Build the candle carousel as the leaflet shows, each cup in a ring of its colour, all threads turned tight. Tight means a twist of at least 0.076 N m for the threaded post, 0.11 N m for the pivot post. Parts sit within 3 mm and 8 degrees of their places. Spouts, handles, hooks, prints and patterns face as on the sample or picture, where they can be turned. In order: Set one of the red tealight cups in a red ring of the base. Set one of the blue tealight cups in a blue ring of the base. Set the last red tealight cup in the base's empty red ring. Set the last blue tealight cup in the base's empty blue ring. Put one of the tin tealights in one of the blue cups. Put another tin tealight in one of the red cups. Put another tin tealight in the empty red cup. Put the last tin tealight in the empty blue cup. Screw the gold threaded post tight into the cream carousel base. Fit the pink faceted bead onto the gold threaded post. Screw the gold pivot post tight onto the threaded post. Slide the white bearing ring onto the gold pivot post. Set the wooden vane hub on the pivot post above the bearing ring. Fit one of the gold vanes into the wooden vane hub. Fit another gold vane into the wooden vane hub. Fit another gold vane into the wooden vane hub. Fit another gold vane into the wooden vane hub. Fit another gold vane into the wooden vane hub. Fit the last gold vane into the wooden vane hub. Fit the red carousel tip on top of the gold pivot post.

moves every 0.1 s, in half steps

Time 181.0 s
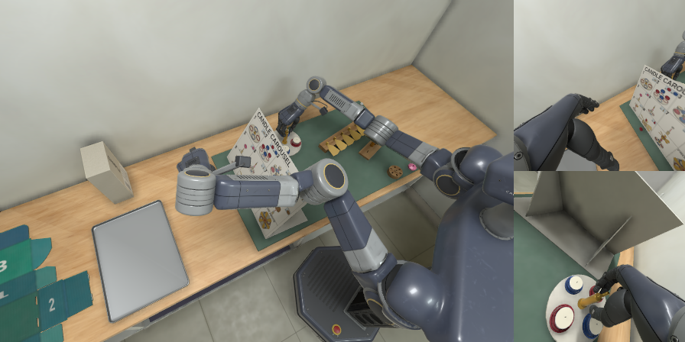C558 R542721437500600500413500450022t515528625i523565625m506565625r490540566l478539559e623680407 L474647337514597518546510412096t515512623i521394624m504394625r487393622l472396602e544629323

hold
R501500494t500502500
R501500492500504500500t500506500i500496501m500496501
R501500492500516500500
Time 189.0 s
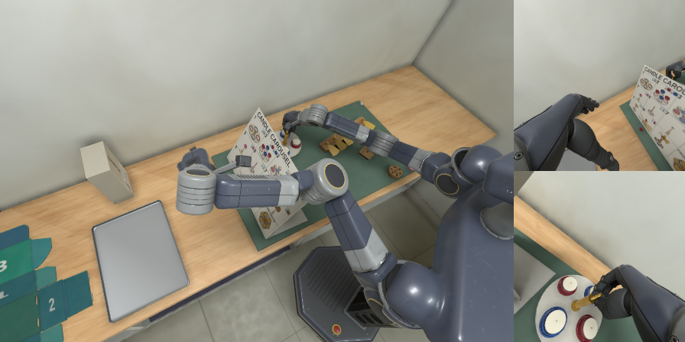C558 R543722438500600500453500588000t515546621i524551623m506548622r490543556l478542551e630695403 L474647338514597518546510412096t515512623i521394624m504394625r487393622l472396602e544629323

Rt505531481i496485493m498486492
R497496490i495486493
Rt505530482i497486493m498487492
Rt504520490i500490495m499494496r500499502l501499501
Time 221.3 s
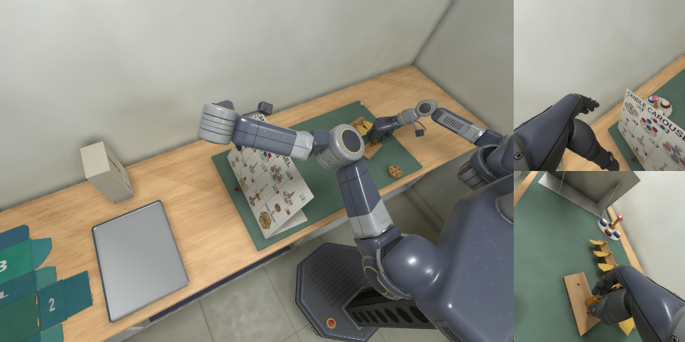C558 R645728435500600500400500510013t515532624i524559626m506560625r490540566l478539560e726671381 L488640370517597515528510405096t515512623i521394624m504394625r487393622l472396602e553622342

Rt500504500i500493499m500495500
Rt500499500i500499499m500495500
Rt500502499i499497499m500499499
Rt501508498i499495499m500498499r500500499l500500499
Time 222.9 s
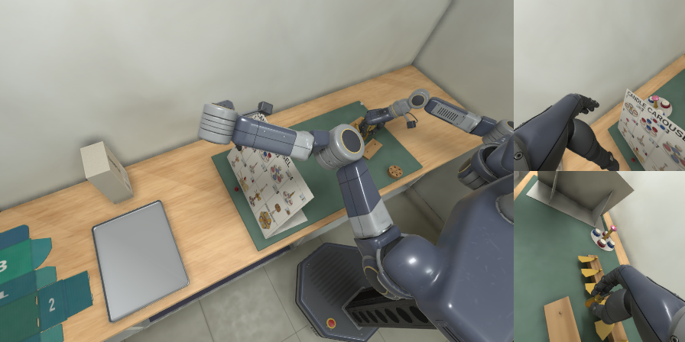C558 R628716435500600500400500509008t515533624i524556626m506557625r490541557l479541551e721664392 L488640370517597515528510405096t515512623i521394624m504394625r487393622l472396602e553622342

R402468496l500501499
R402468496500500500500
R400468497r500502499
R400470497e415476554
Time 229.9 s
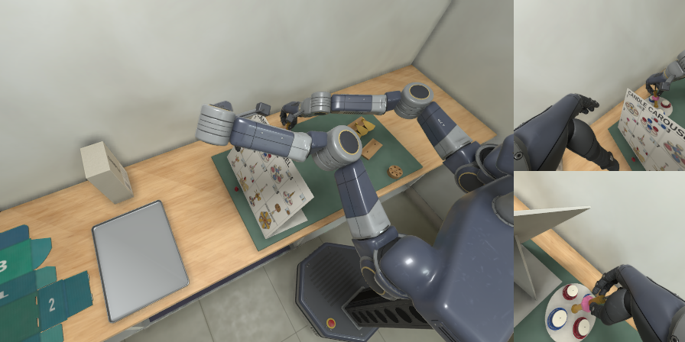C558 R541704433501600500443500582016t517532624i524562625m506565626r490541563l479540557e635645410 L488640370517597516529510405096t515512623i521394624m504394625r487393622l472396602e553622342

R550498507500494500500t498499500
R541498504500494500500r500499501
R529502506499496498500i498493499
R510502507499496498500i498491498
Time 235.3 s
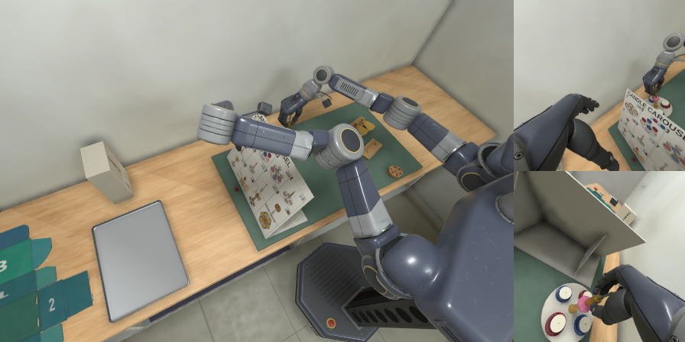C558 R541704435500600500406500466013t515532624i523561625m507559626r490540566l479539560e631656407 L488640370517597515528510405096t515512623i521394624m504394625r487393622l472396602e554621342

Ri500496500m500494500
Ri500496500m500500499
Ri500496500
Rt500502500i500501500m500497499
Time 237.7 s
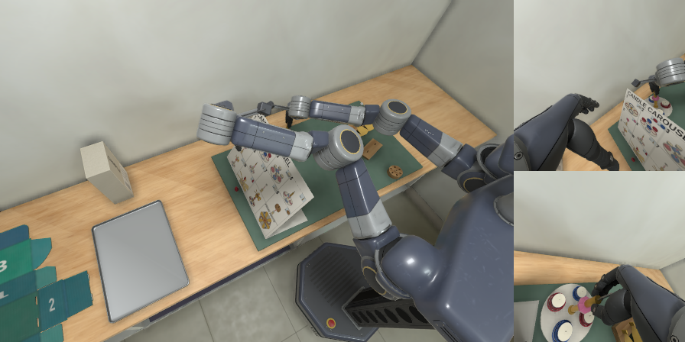C558 R541704435500600501518499598009t513532624i524556625m507556626r490543556l478541551e616652397 L488640370517597516528510405096t515512623i521394624m504394625r487393622l472396602e554622342

Rt504514496i499496499
hold
hold
Rt502508498i499498499m499495498
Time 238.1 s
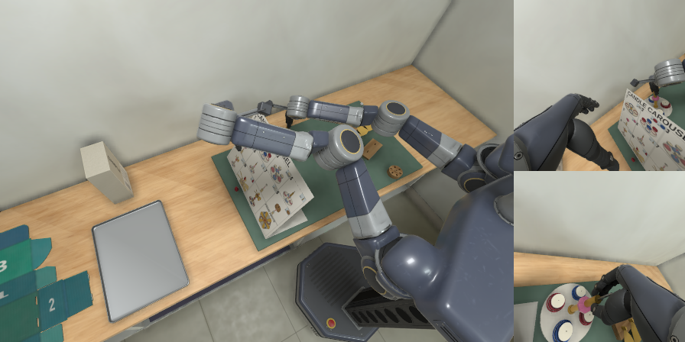C558 R541704435501600501519499598009t513532624i524557625m507556626r490543556l478541551e614652396 L488640370517597516528510405096t515512623i521394624m504394625r487393622l472396602e554622342

Rt500501500i500500499m500499500
Rt500499500i500501500m500501500
Rt500497500i500502500m500503500
Rt500497499i500504500m500504499
Rt501496499i500505500m500508499r500499502l500499502
R502500496t501499500i500505500m500508499r500499504l500499503
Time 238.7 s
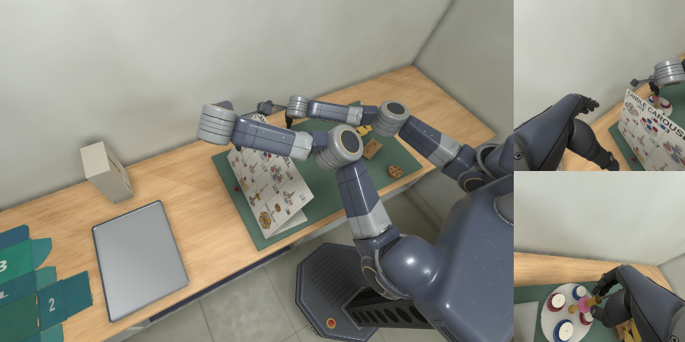C558 R541704435501600500519500598017t513528624i524561625m507561625r490543556l478541551e614651396 L488640370517597516528510405096t515512623i521394624m504394625r487393622l472396602e554622342

Rt501501500m500504500
R503500498500496500500r500499506l501499505
R504500499500488500500r500500504
R504498499500466500500t501501500m499499500r500500504l500500503
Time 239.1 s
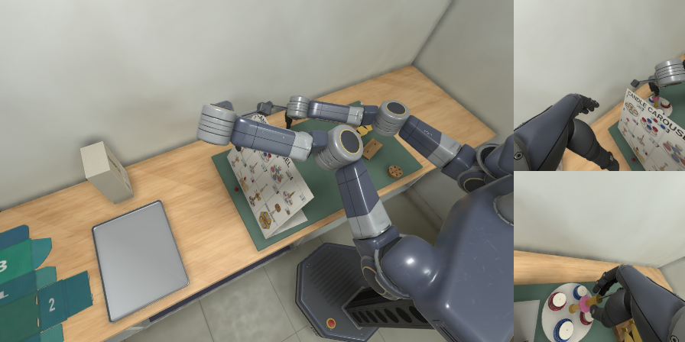C558 R541704434501600500515500599020t514529624i524564625m507565625r490541562l479540557e615652397 L488640370517597516528510405096t515512623i521394624m504394625r487393622l472396602e554622342

R504498499500432500500r500500502l500500502e569498556
R504500499498406501500r500500502l500500502
R504498499498396501500
R504498499498398501500r500499501e579516538
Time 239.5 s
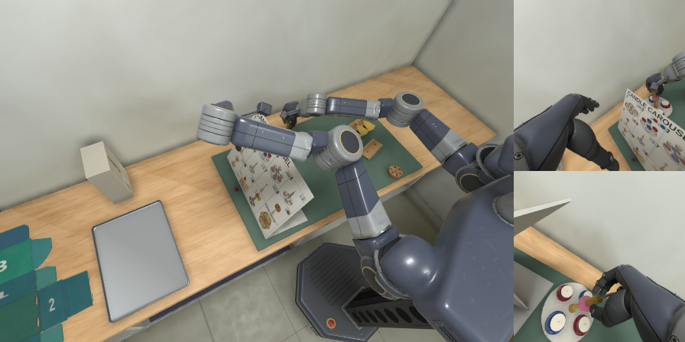C558 R541704434501600500453501588019t515529624i524564625m506564625r490541565l478540559e633653409 L488640370517597516528510405096t515512623i521394624m504394625r487393622l472396602e553622342

R502498499498406501500r500499501e558510524
R502498499500412503500
R500498500500416503500
R501498502500420500500
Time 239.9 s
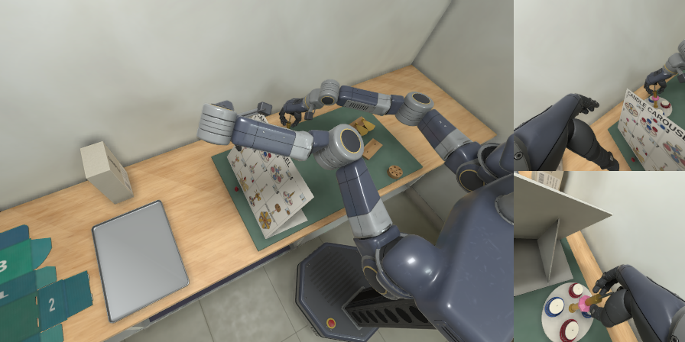C558 R541704434501600500408501539019t515529624i524564625m506564625r490540566l478540559e643657413 L488640370517597516528510405096t515512623i521394624m504394625r487393622l472396602e554622342

R502498499500422500500e477516490
R500498497500426500500
R502498499501430502500
R503500498501436502500
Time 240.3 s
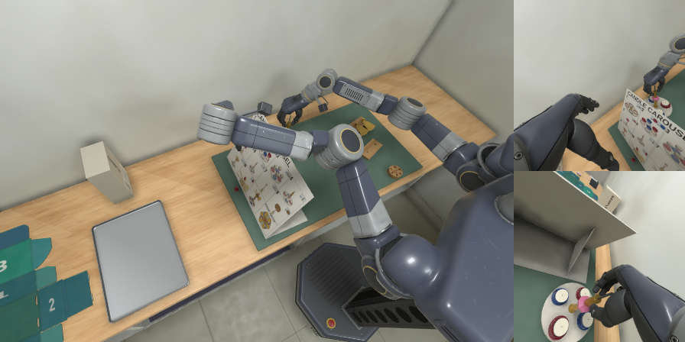C558 R541704435501600500401501484019t515529624i524564625m506564625r490540566l478540559e636659409 L488640370517597515528510405096t515512623i521394624m504394625r487393622l472396602e554622342

R503500498500460500500
R502498496500484500500
hold
hold
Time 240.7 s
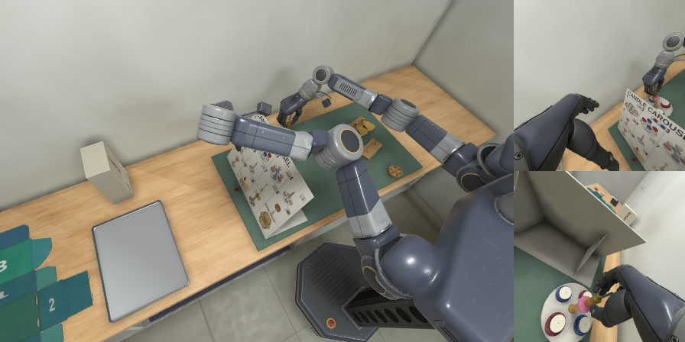C558 R541704435500600500406500466019t515529624i524564625m506564625r490540566l478540559e630658407 L488640370517597516528510405096t515512623i521394624m504394625r487393622l472396602e554622342

Rt500503500i500497500m500496500
hold
Rt500503500i500496500m500495500
Rt500503500i500496500m500495500
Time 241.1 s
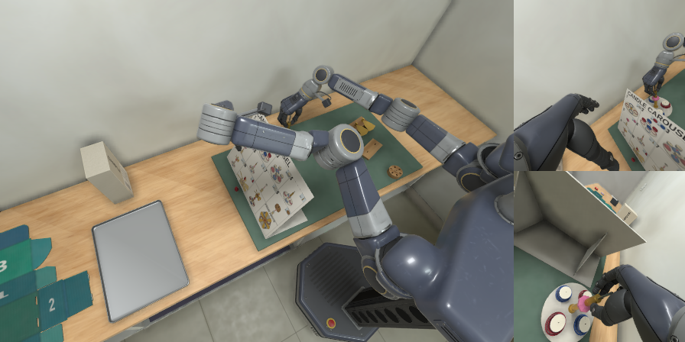C558 R541704435500600500406500466014t515532624i524561625m506560625r490540566l478540559e630658407 L488640370517597516528510405096t515512623i521394624m504394625r487393622l472396602e554622342

Rt500498500m500495500
Ri500496500m500495500
Rt500502500i499500500m500500499
Rt501508498i499498499m500498498r500500499l501500499
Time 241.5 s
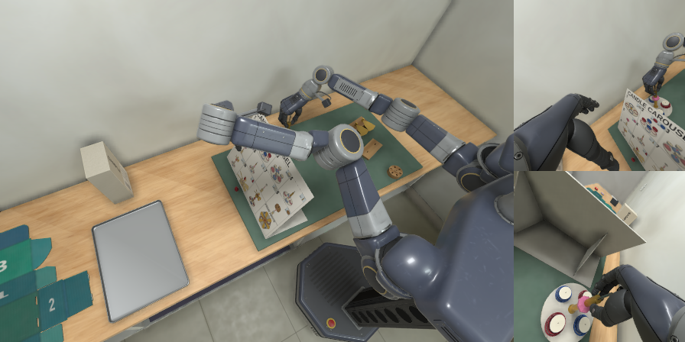C558 R541704435500600500406500466012t515530624i524558625m506556626r490540566l478540559e629658407 L488640370517597516528510405096t515512623i521394624m504394625r487393622l472396602e554622342

Rt501509498i499498499m500498498r500500497l501500497
Rt501509498i499496499m500496499
R503498498500502500500i499495498m500496498r500500497
R502498496500510500500t500509498m500495498r500500497l501500498
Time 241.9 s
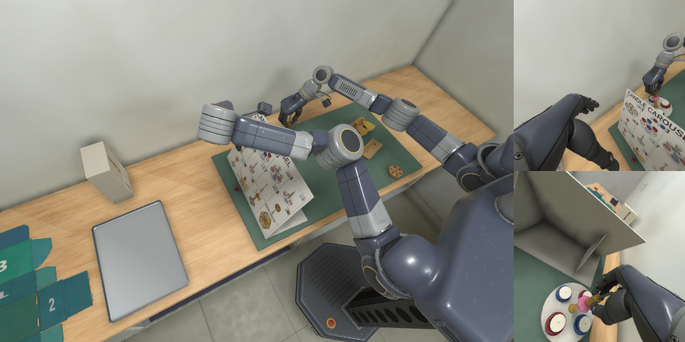C558 R541704435500600500406500466009t515533624i524559625m506556625r490540563l479540556e630658407 L488640370517597515528510405096t515512623i521394624m504394625r487393622l472396602e554622342

R503498498500522500500i499494498l501501498
R504498499502546499500t501510497r500500497l500500498e547508520
R503498498501568502500l500500498
R503498498501578502500t502511497r500501497l500500498
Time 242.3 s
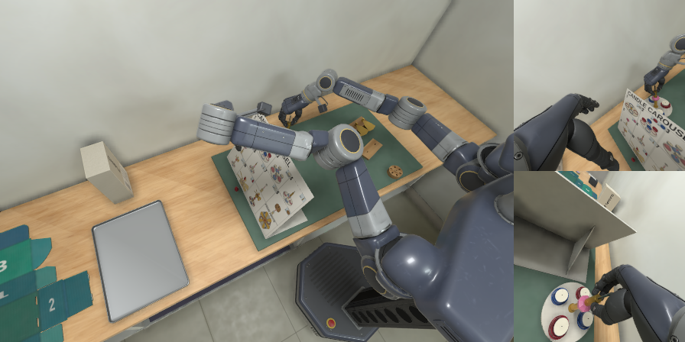C558 R541704435501600501400501499009t514533624i524558625m506556625r490540560l479540554e639659411 L488640370517597516528510405096t515512623i521394624m504394625r487393622l472396602e554621342

R502498496498578501500t502512497i499494498m499494498l500501498
R502500496498578501500t502513496i499493498m499493497r500501498l500501498e500504500
R500500497500586500500r500501498e478526487
R500498497500596500500l500501499
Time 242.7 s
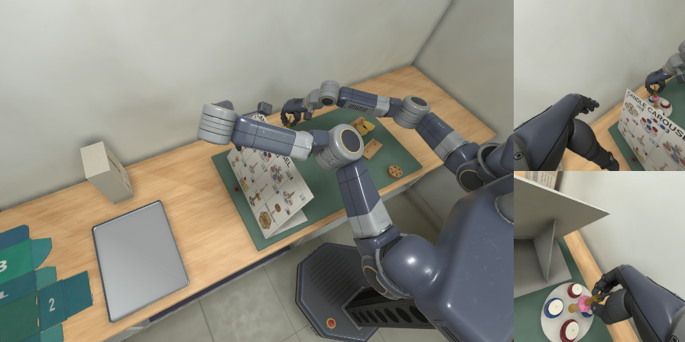C558 R541704435501600500417500556008t515534624i524558625m505556625r490541557l478541552e641661411 L488640370517597515528510405096t515512623i521394624m504394625r487393622l472396602e554622342

R500498497500602500500r499501499
R500500497500604500500
R500498497500602500500
R500498497502594499500m500495498r500501500
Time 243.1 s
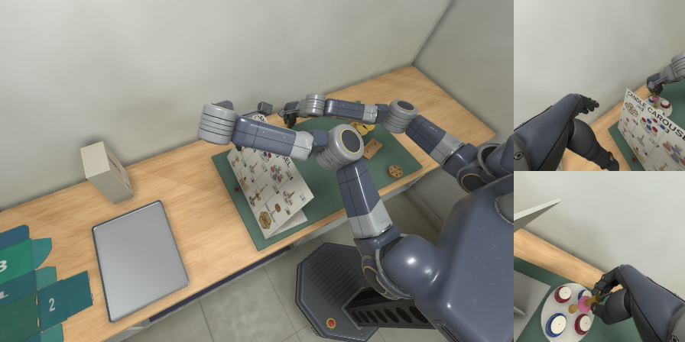C558 R541704435500600500480500598008t514533624i524557625m505555625r490542556l478542551e626659404 L488640370517597515528510405096t515512623i521394624m504394625r487393622l472396602e554622342

R500498497500582497500
R500498497499552498500
hold
hold
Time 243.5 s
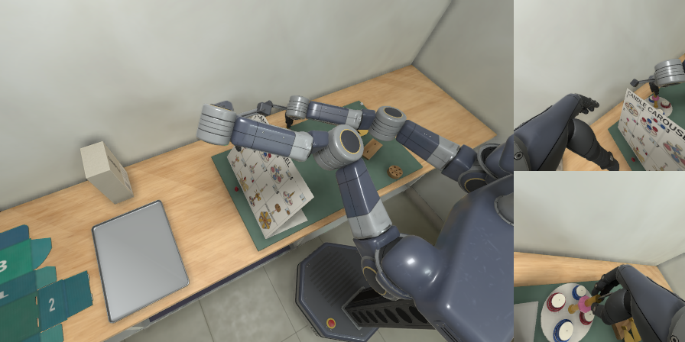C558 R541704435501600500519499598008t513533624i524557625m505556625r490543556l478542551e614656395 L488640370517597516528510405096t515512623i521394624m504394625r487393622l472396602e554622342

hold
Rt502507498i499497499m500497499
Rt500501500i500500501m500500501
Rt500499500i500502500m500502500
Rt500497500i500503500m500503500
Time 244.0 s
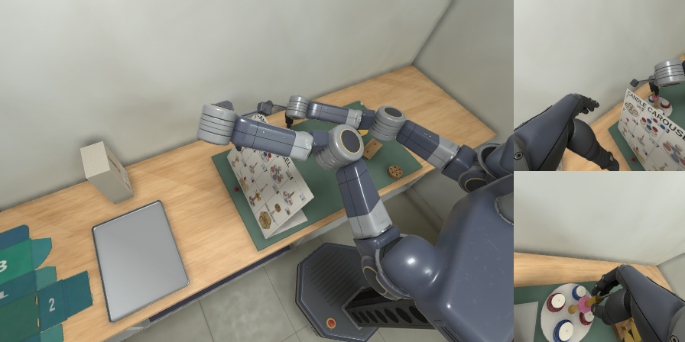C558 R541704435501600501519499598011t513531624i524558626m505557626r490543556l478542551e614656395 L488640370517597516528510405096t515512623i521394624m504394625r487393622l472396602e554622342

Rt500497499i500504499m500504499
R503500498t501497500i500504500
Rt500499500m500503500
Ri500502500m500502500
R506500498500496500500t501501500m500503500r500498504l500500503
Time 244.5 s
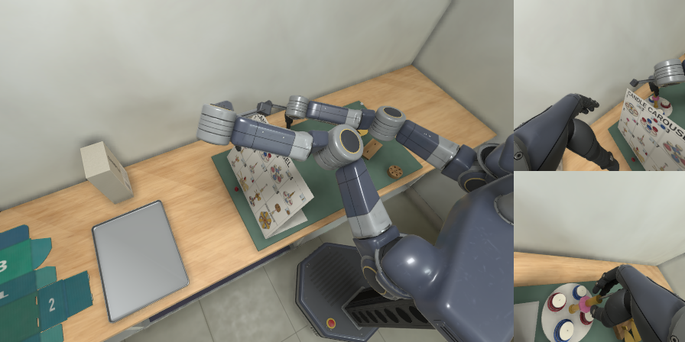C558 R541704435501600500519500598018t513529624i524563625m505562625r490543556l478542551e614656395 L488640370517597516528510405096t515512623i521394624m504394625r487393622l472396602e554622342

R504500499500486500500i500501500r500499504l500499504
R503500500500462500500m501502500r500498507l501498506e540506533
R503498498498428501500t501500500l501499503
R504498499498406501500r500499505e590520560
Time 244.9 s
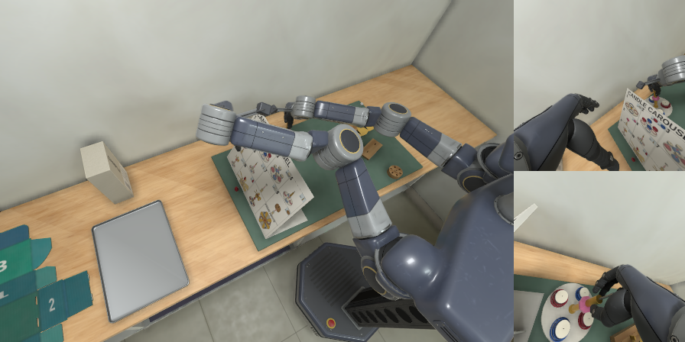C558 R541704435501600500488500599019t514529624i524564625m506564625r490540563l478540557e623658402 L488640370517597516528510405096t515512623i521394624m504394625r487393622l472396602e554621342

R504498499498396501500r500500502l500500502
R503498498500396500500r500500502e574520535
R502498499501404502500e555512524
R502498499498410501500
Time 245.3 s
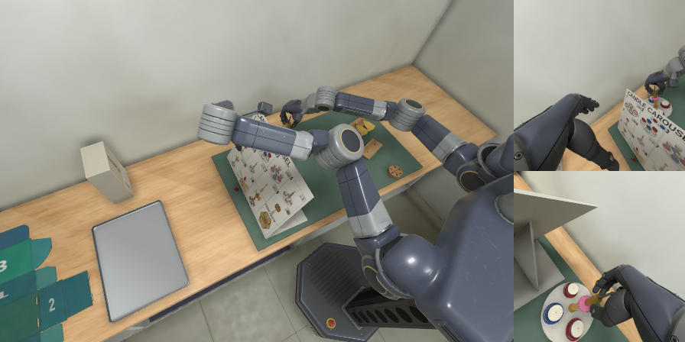C558 R541704434501600501423500564019t515529624i524564625m506564625r490540566l478540558e639662411 L488640370517597515528510405096t515512623i521394624m504394625r487393622l472396602e554622342

R502496499498414501500l500499501e515510504
R500498500498418501500
R500498500500422503500
R502500499501426502500l501500500
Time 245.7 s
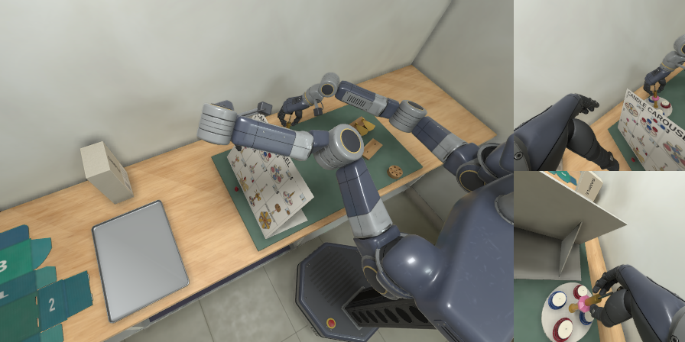C558 R541704435500600500400500507019t515529624i524564625m506564625r490540566l478539559e639664410 L488640370517597516528510405096t515512623i521394624m504394625r487393622l472396602e554622342

R502500499500428500500
R502498496500440500500
R501496494501468502500
R503498498
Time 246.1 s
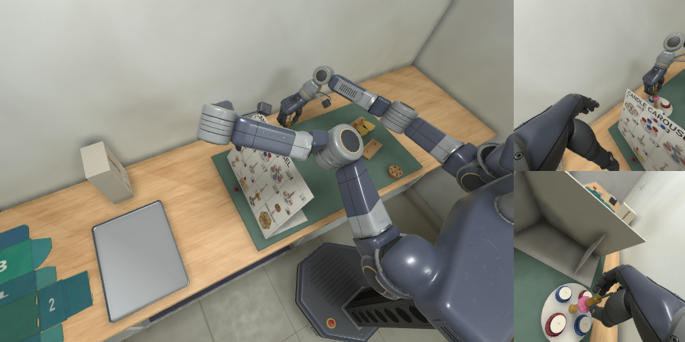C558 R541704435500600500406500466019t515529624i524564625m506564625r490540566l479539559e629660406 L488640370517597515528510405096t515512623i521394624m504394625r487393622l472396602e554622342

hold
hold
hold
Rt500502500i499498500m500498500
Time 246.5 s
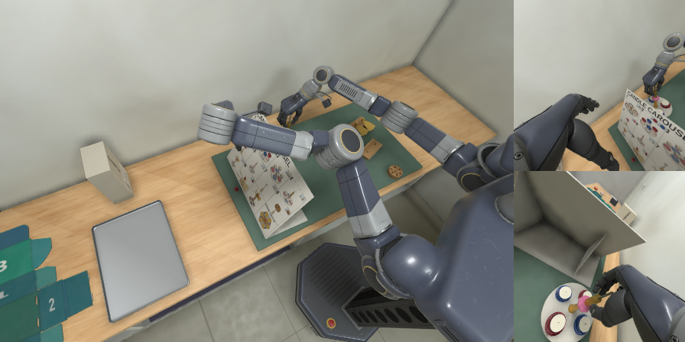C558 R541704435500600500406500466019t515529624i524564625m506564625r490540566l479539559e629660406 L488640370517597516528510405096t515512623i521394624m504394625r487393622l472396602e554621342

Rt500504500i499496500m500495500
Ri500495500
Rt500504500i500495500m500495500
Rt500499500i500495500m500495500
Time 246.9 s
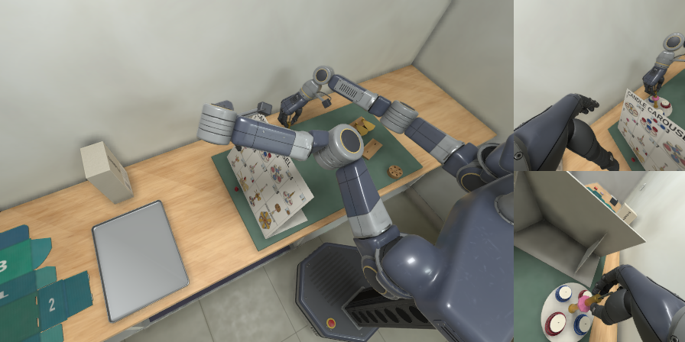C558 R541704435500600500406500466011t515532624i524559626m506559625r490540566l479539559e629660406 L488640370517597516528510405096t515512623i521394624m504394625r487393622l472396602e554621342

Ri499500500m500495500
Rt500502500i500498500m500499500
Rt501509498i499497499m500499499r500500499
Rt501513497i499494498m500498498r500500497l500500497
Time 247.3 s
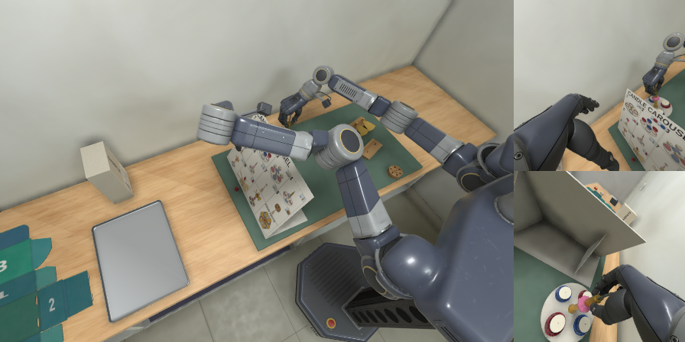C558 R541704435500600500406500466010t515532624i524558626m507557625r490540566l479539559e629660406 L488640370517597516528510405096t515512623i521394624m504394625r487393622l472396602e554622342

Rm500496498
Ri499493498m499495498r500500497l501500497
Rr500500497l501501498
Rl501501498
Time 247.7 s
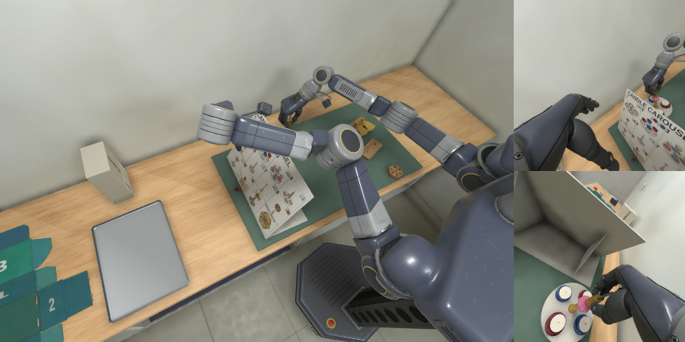C558 R541704435500600500406500466009t515533624i524558626m506556625r490540562l479540555e629660406 L488640370517597516528510405096t515512623i521394624m504394625r487393622l472396602e554622342

R502498496500508500500t501511497r500500497l500500498
R503498498500518500500l500500498
R504498499500542500500r500501497l500500498e537512520
R503498498502566499500
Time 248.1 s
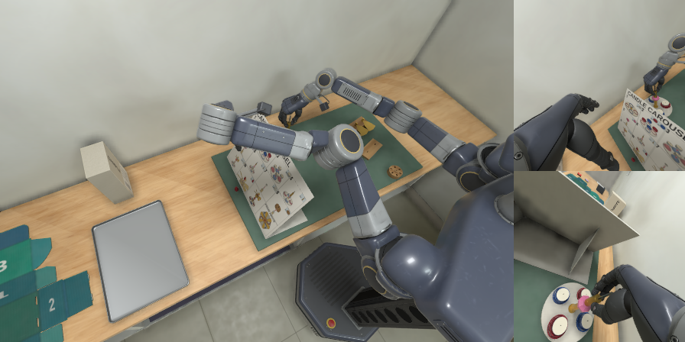C558 R541704435501600500401501489008t514534624i524558626m506556625r490540559l479540553e635662408 L488640370517597515528510405096t515512623i521394624m504394625r487393622l472396602e554622342

R503498498500578500500t502512496r500501498l500501498
R502500496498584501500t503513496i498493497m500496498r500501498e520524503
R502500496500586500500t503514496i498492497m500495498e495540486
R500498497500592500500i498491497r499501499l500501499e468544474
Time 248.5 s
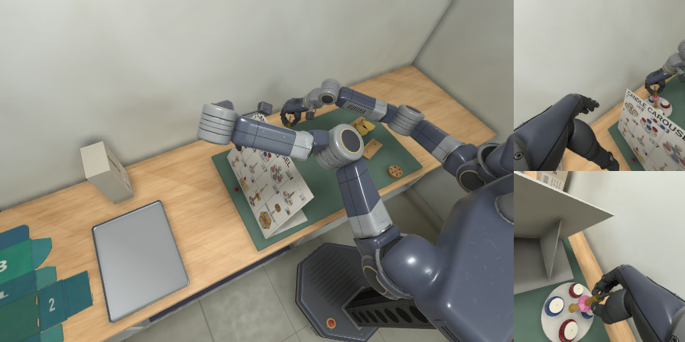C558 R541704435501600500414501550008t514534624i524558626m506556625r490541556l478541551e640667410 L488640370517597515528510405096t515512623i521394624m504394625r487393622l472396602e554621342

R500498497500600500500r499502499
R500498497500606500500
R500498497502608499500
R502498499502602499500
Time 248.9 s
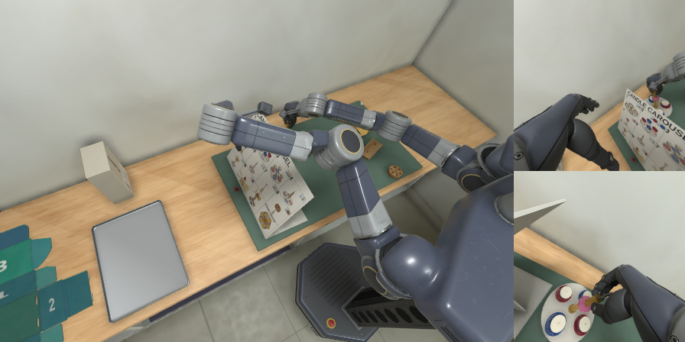C558 R541704435500600500475500597008t513534624i524557626m506556625r490543556l478542551e628668403 L488640370517597515528510405096t515512623i521394624m504394625r487393622l472396602e554622342

R502498499500592500500
R502498499500576500500
R502498499499544498500t504515495i499493497
hold
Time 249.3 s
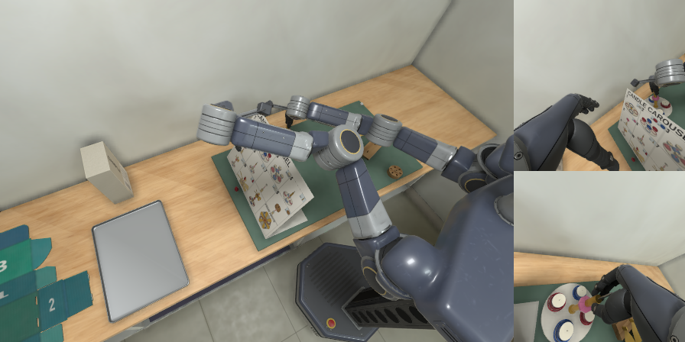C558 R541704435500600500519500598008t513533624i524557625m506556625r490543556l478542551e614662393 L488640370517597516528510405096t515512623i521394624m504394625r487393622l472396602e554622342

hold
R503498498500500500500t505514496i498494498
Rt502506498i499497499m500498499
Rt500499500i500501500m500501500
